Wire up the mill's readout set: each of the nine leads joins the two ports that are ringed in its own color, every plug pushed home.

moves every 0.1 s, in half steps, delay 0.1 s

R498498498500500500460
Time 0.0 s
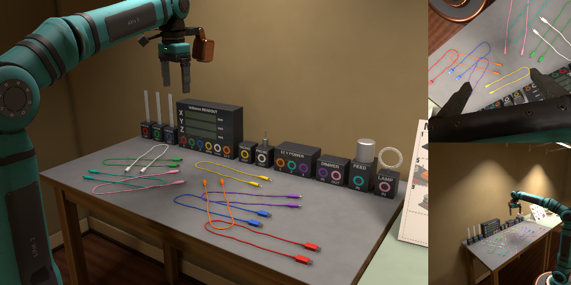C520 R470561539500600500446500584110

R510508500503506497460
R530524504506516489460
R557550510513532478460
R585576516515546466460
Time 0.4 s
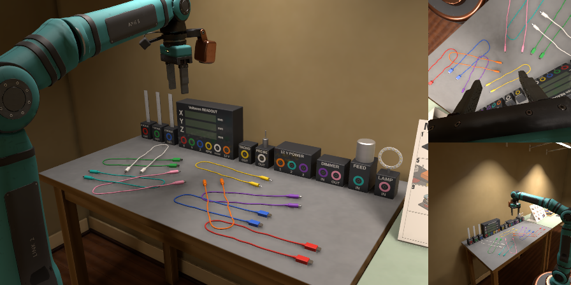C520 R473563539503600502450500587060

R604596522517558457500
R617610527515564448500
R621614528512568443500
R623616528506568442500
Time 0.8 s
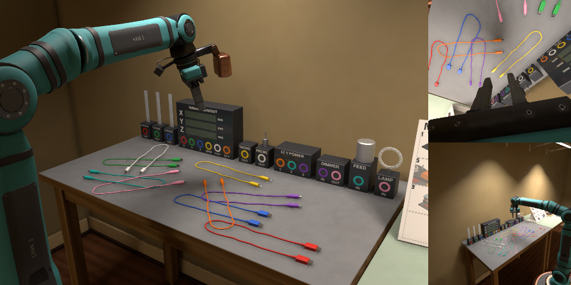C520 R490579543528596505481501598030

R622616530502568441500
R622618530496568442500
R620618532490568443500
R618616531483568445500
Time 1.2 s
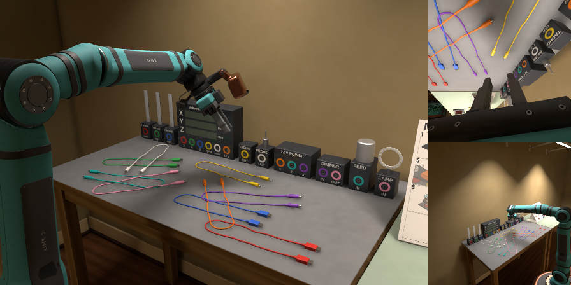C520 R510599548556582488521501598030

R608608529482562451500
R595598524481554457500
R571580513484538468500
R547564502490524481500
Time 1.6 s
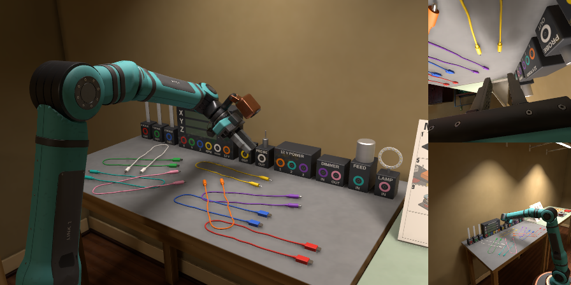C520 R529619553566561456555500583030

R526540495
R509520494
hold
hold
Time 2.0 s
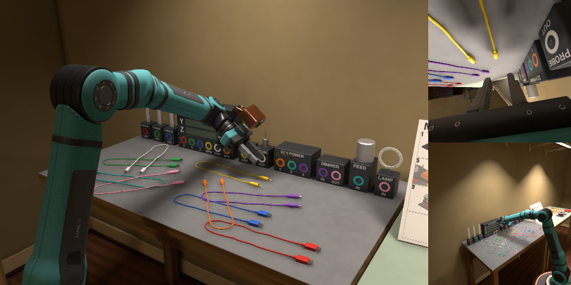C520 R533624552566558452559500581030

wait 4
R499494496
hold
hold
hold
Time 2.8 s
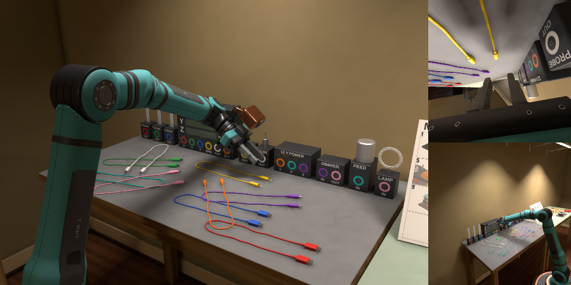C520 R532624552566558452559500581030

R500500498
R506512493
R513528488
R520546484
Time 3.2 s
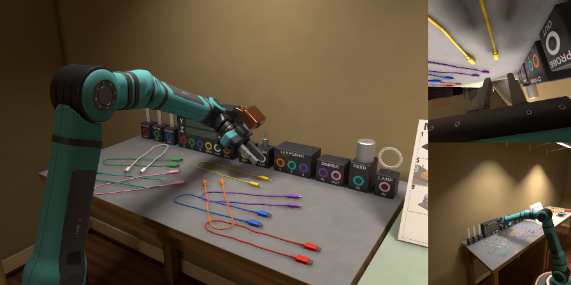C520 R533625552566558452559500581030

R522556482500498498500
R520556484
R513548486
R506532493500500500500
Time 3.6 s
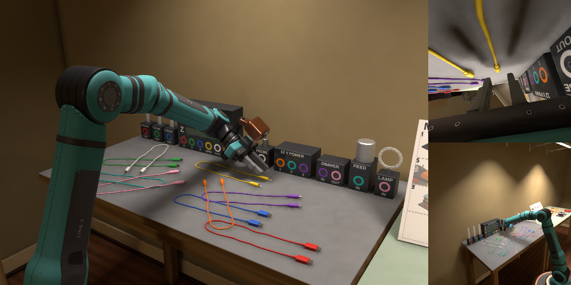C520 R537635549567557452558500581030

R501520496
hold
hold
hold
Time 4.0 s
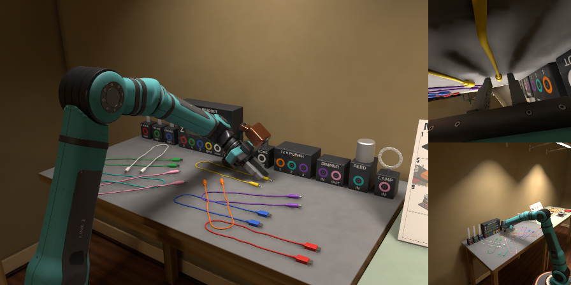C520 R537638549567557452558500581030

R500498498500500500470
hold
hold
hold
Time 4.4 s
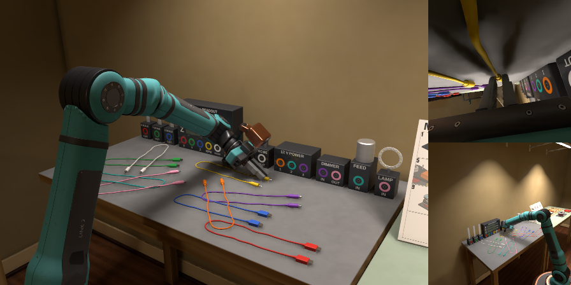C520 R537638549567557452558500581010

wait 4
R498472498
R496446501500496500500
R474420517500480500500
R448412540500460500500
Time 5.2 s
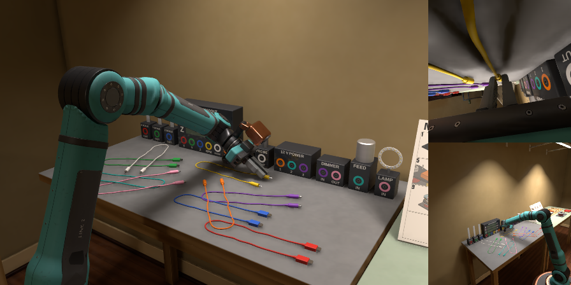C520 R537633550567557453557500582010

R421424563500438498500
R404444578500424498500
R394468586502416498500
R389480589502412500500
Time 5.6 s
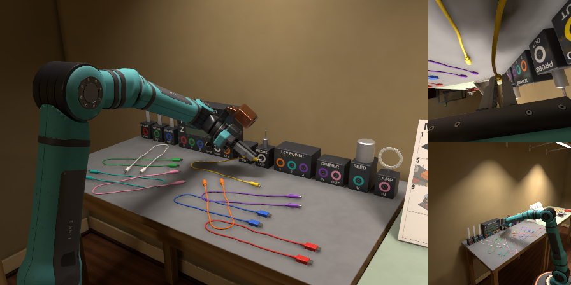C520 R526623558578556473533501595010

R389490591502412500500
R387496590502410500500
R387500590502410500500
R385504590502410500500
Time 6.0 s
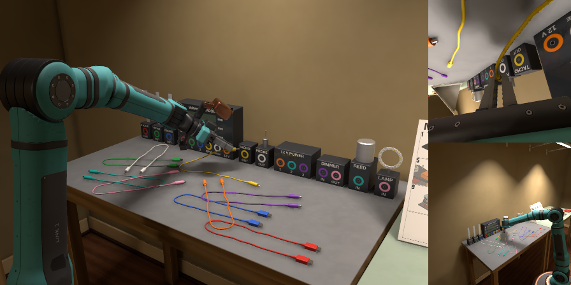C520 R509620574582556513484501599010

R387510590502412500500
R391518589502414500500
R414532588502426500500
R444544580502442500500
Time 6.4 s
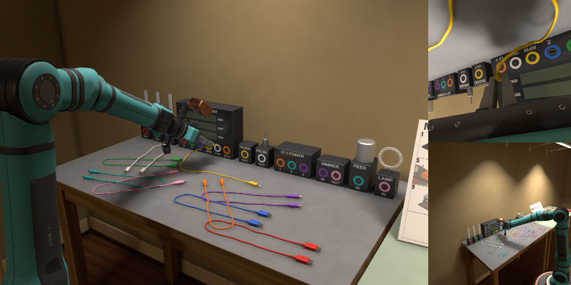C520 R488623591563556554434501575010

R480546565502464502500
R503542546
R509524524
hold
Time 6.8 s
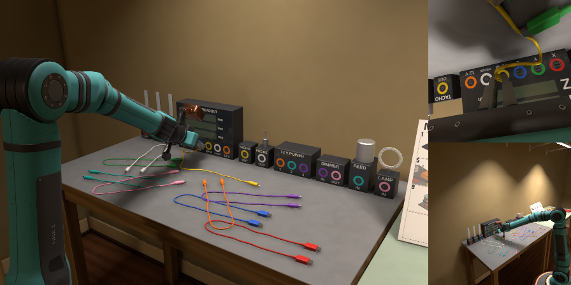C520 R484630602550556566420500560010

R502500502
hold
R500498498
hold
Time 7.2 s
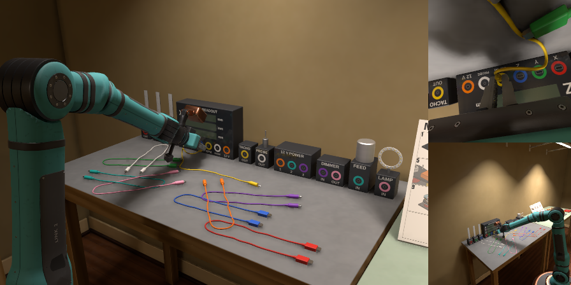C520 R485631603550556566420500560010

hold
R500496500
R500496502
R501496504498500502500
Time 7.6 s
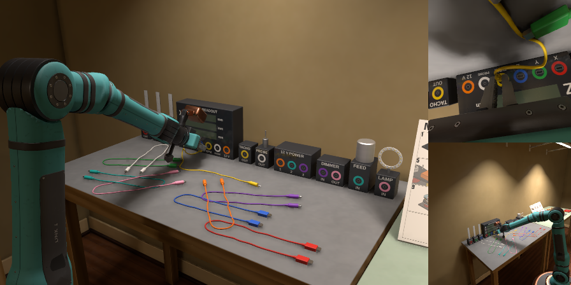C520 R485631603550556566420500560010

R503496507
R507496508
R507498508
R507496508
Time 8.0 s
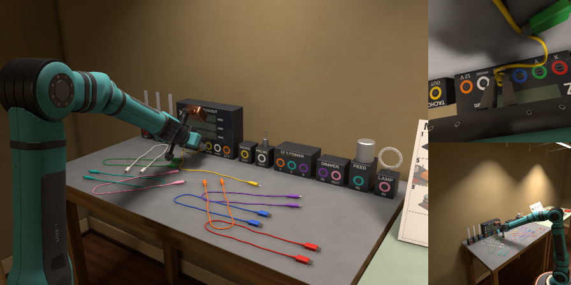C520 R486631604549557565420500560010

R507496508
R508496510
R508496510
R508496510
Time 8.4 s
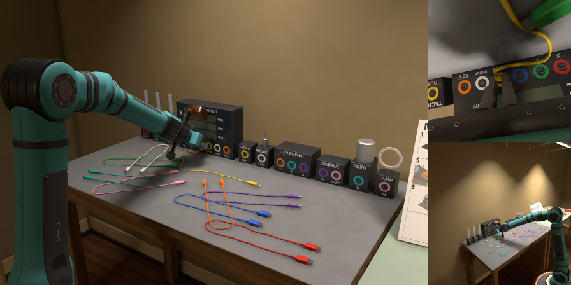C520 R487631606549557565420500560010

R510496510
R510496510
R510496512
R513496515
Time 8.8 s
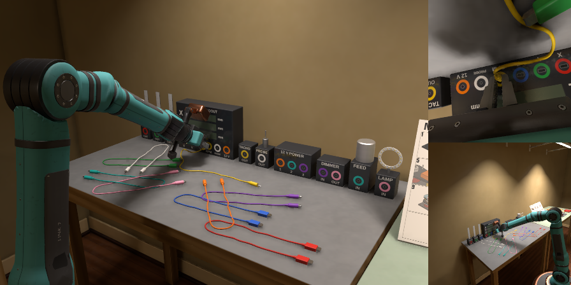C520 R487631607549558565420500560010

R515498517
hold
R510496510
hold
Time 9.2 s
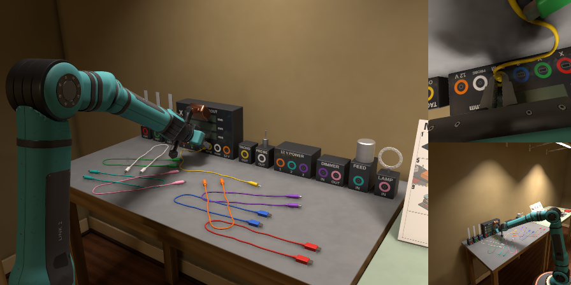C520 R488631608549558565420500560010

hold
R508496510
R503496503
R499496496505500497511
hold
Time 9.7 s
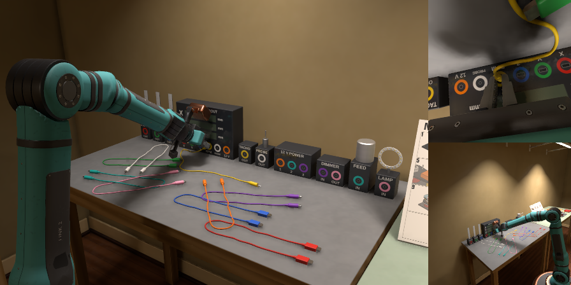C520 R488631608549558565420500560010

R497496493502500498500
R497492493
hold
hold
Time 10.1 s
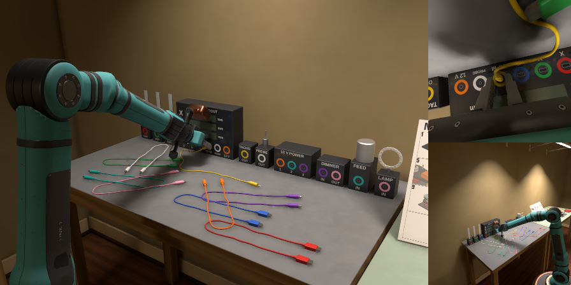C520 R488631608550557566420500560021

hold
R489478483
R483460466500504500500
R491446437500522502500
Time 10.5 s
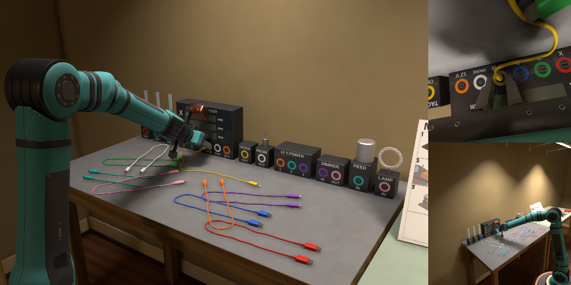C520 R487628606550557565420500561021

R511446412497544503507
R538460398495564505500
R557472394494578507500
R568484392494584507500
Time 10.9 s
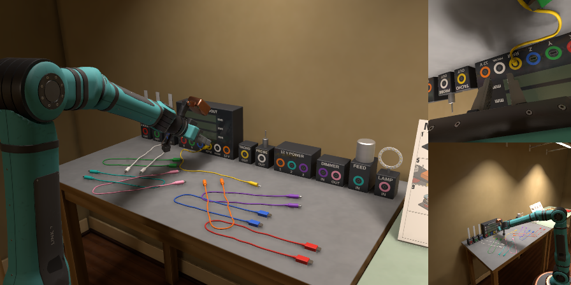C520 R491621591565560547442499581028

R572490393494588507500
R572494391496590507500
R572494391496590509500
R570496390498590510500
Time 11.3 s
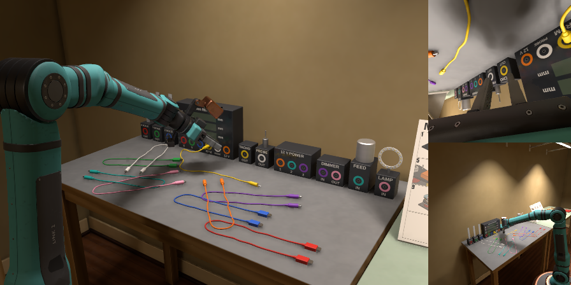C520 R501621576576563515481499598028

R568496392498588510500
R568496392500590508500
R568496394500588508500
R562498401501582506500
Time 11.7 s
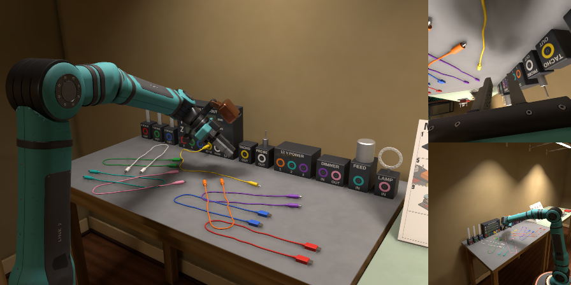C520 R514620556568568474537499593028

R555504414501570506500
R540516435501548504500
R528526457502528502500
R515522477
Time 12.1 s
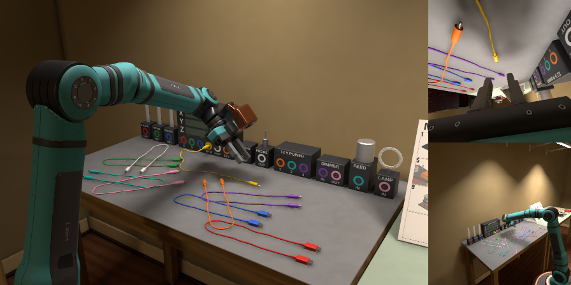C520 R521622545555571455563500578028

R506510489500506500500
hold
hold
R500498498
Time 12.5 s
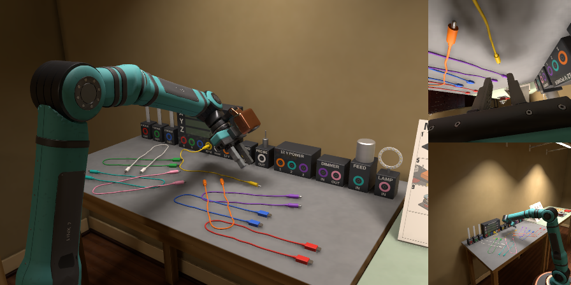C520 R522624543553571453566500575028

hold
R503506495
R510518490
R515536485
R521552480
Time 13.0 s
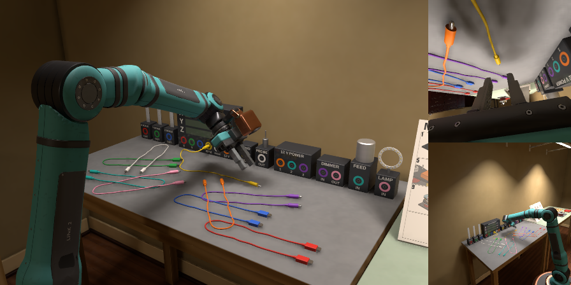C520 R524627542553571453566500575028

R518558481
R515554485
R510540490
R506526493
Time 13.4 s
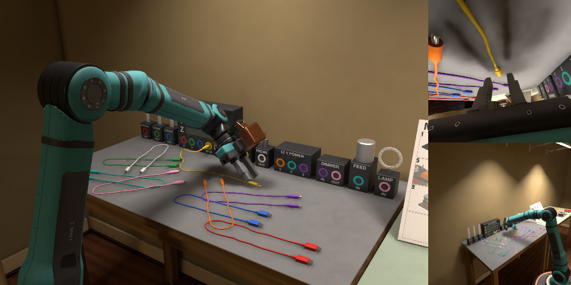C520 R526636540553571453566500575028

hold
hold
R498500498
R498498498500500500472
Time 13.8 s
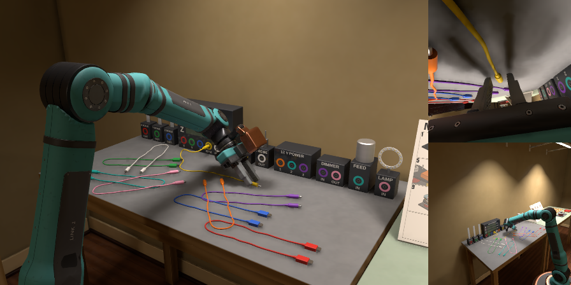C520 R527638539553571453566500575028

hold
hold
hold
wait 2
R500474498
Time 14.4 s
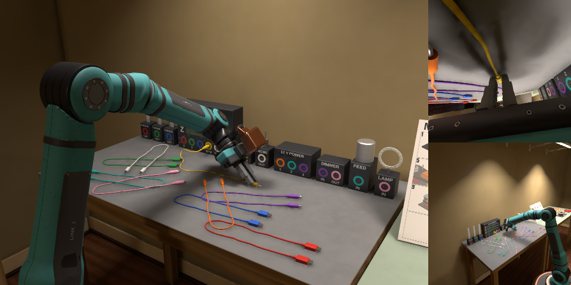C520 R527638539553571453566500575010

R498450500500496500500
R494424511500480500500
R489414524500460500500
R483424539500440498500
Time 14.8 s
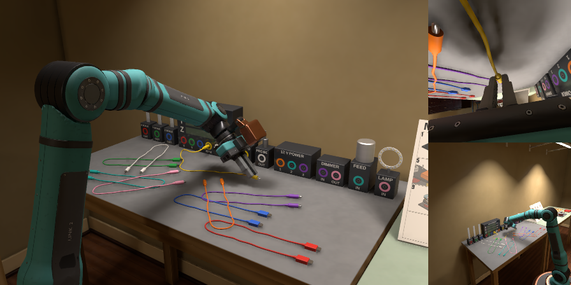C520 R526629541557571458559501581010

R481444549500426498500
R478466555500418498500
R476478556502416498500
R476488556502416498500
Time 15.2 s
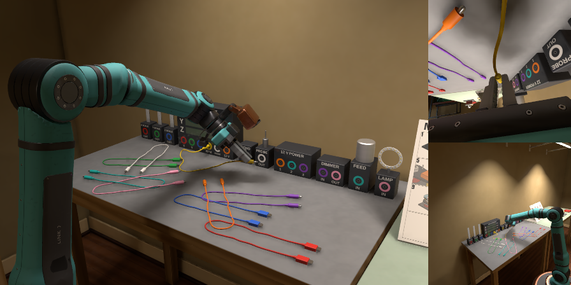C520 R523621550570570485520501598010

R474494556502416500500
R473498558502414500500
R474500556502414500500
R474502554502418498500
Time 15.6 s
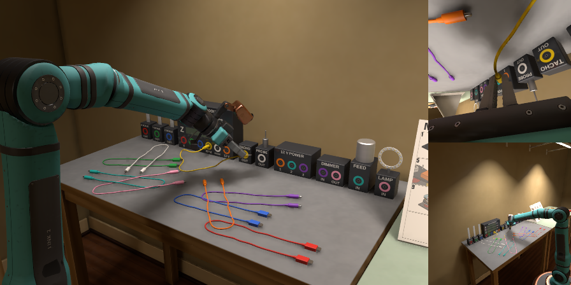C520 R519621560568570519472501596010

R475506552502422498500
R476510546502430500500
R481514541502438500500
R487516540504448501500
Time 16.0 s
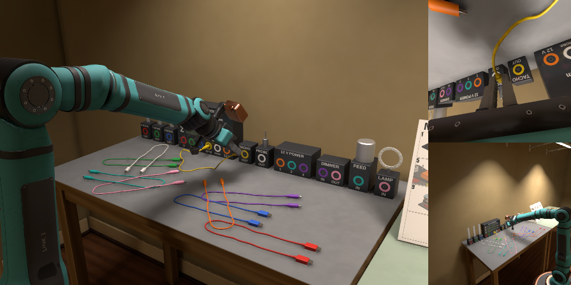C520 R515623568555570546435501576010

R499526543504458499500
R510536547502468500500
R517540543502480500500
R517534534500490500500
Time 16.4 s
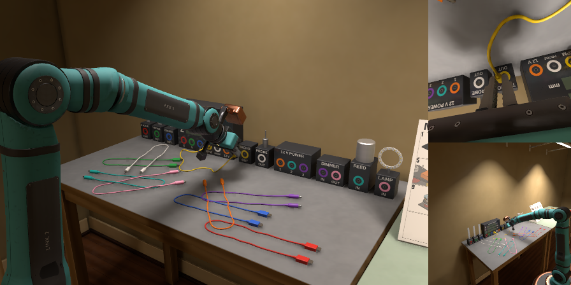C520 R516628576544570557421500562010

R512520519
hold
R500500500
hold
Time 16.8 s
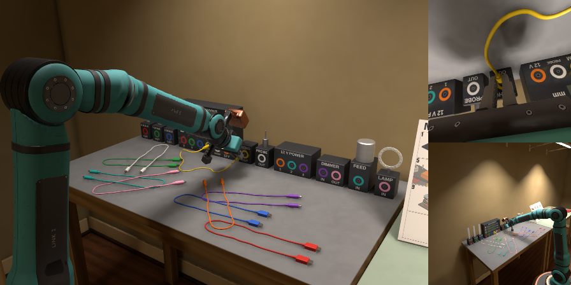C520 R518631578543569557420500560010

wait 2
R500498500
R503498505498500502500
R505498507
R508496510
R508496510
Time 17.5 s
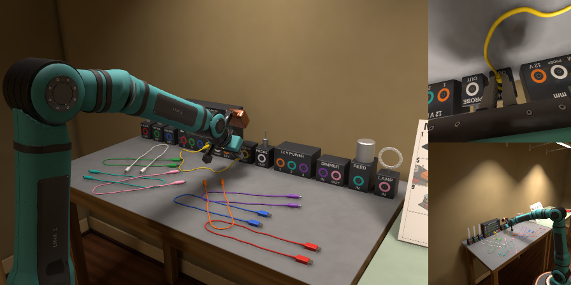C520 R518631580543571556420500560010

R508494510
R508496510
R508496510
R508498510
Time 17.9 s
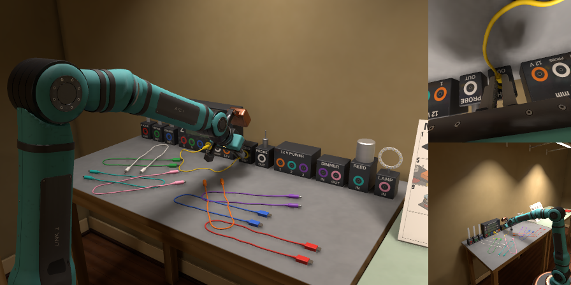C520 R520631581543571556420500560010

R510498512
R510498512
R511498515
R513498515
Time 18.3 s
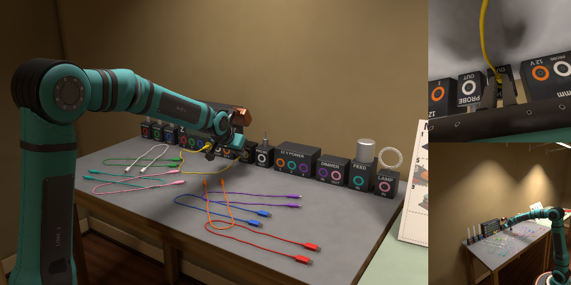C520 R521631583543571556420500560010

R511498515
R511498515
hold
R500498500500500500500
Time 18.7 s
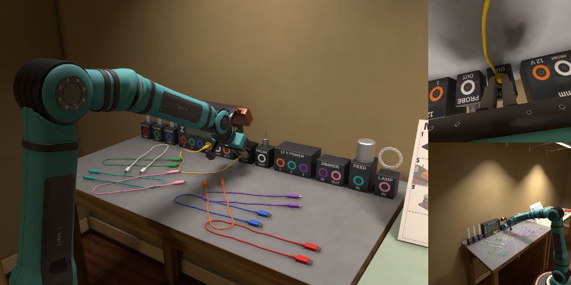C520 R521631583542572555420500560010

R500498500502500498500
hold
hold
R502498500502500498500
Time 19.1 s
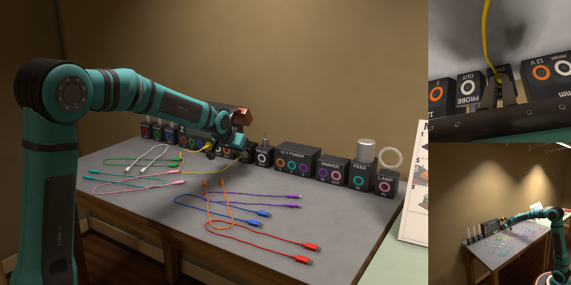C520 R521631583542572555420500560010

hold
R498496498500500500500
hold
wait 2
R498496498500500500511
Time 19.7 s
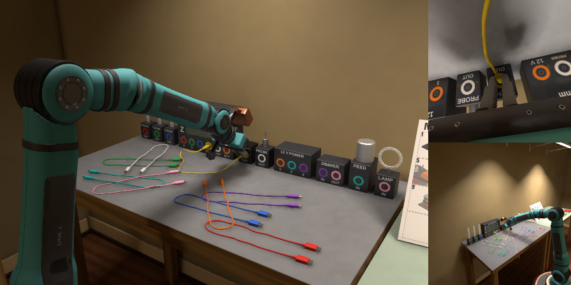C520 R521631583542572555420500560010

hold
hold
hold
R491482486505500497500
R482466472505498497500
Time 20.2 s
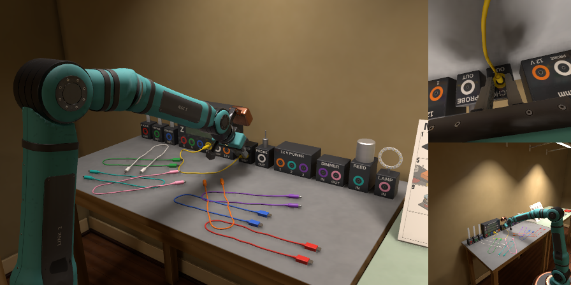C520 R521631583542572555420500560021

R464448447507490497500
R452444428505480497507
R446456419507470497500
R446470419507464495500
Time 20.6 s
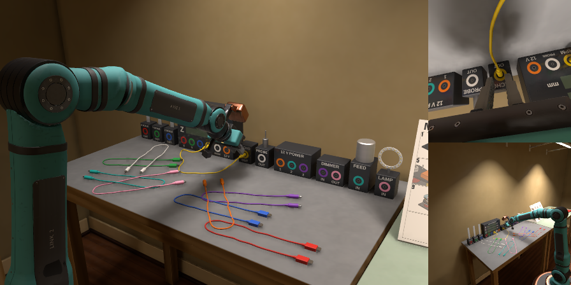C520 R515624575540569560416500555028

R448486419509460498500
R446492419509456496500
R441492414511452496500
R432492399513444497500
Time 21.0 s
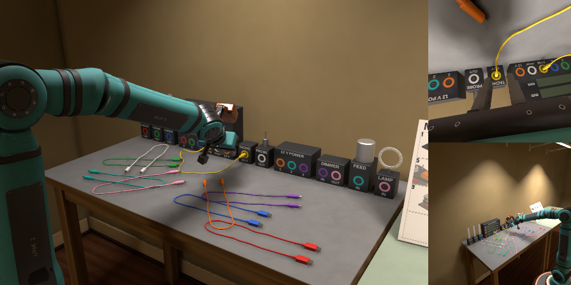C520 R506621561526566571406500535028

R422492387515438497500
R422494387515438499500
R431498401512444501500
R452514437508462502500
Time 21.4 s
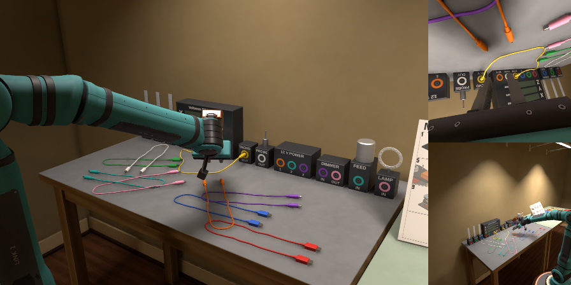C520 R494621544502559580400500502028

R473526472504478501500
R487524493
hold
hold
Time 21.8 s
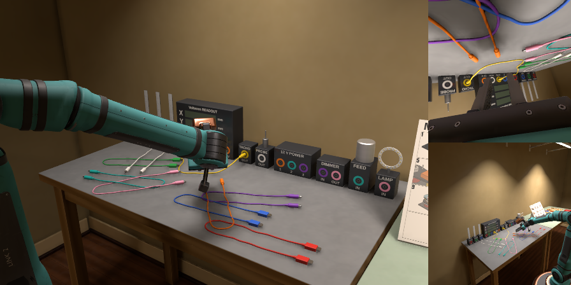C520 R489624538491557582401500489028

hold
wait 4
R500498500
hold
hold
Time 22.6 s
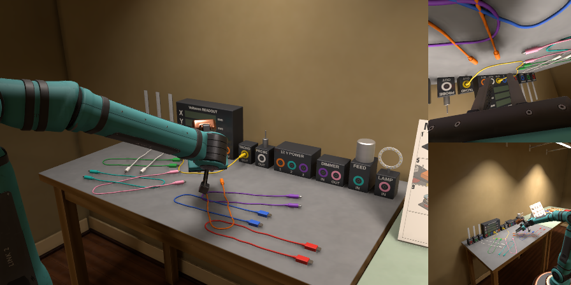C520 R489624538491557581401500489028

R498498500
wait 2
R498500500
R497512505
R496528511500502500500
R494546519500504500500
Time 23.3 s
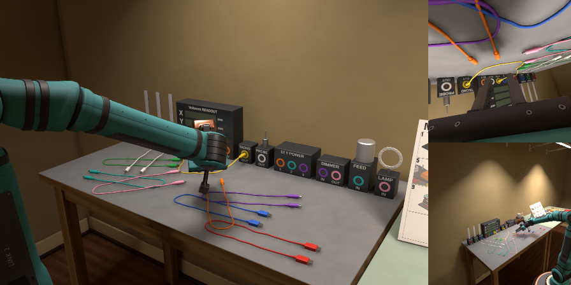C520 R489625539491557581401500489028

R493556521
R494554519500504500500
R496546511
R497530505
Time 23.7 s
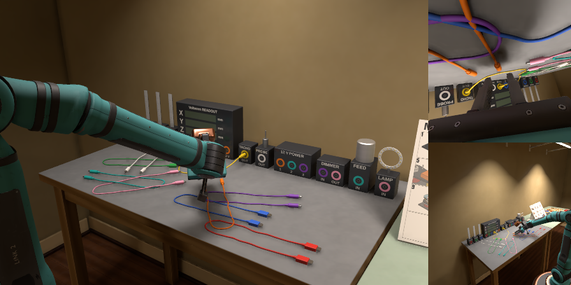C520 R488634542492557582400500491028

R498518502
hold
R498502500
hold
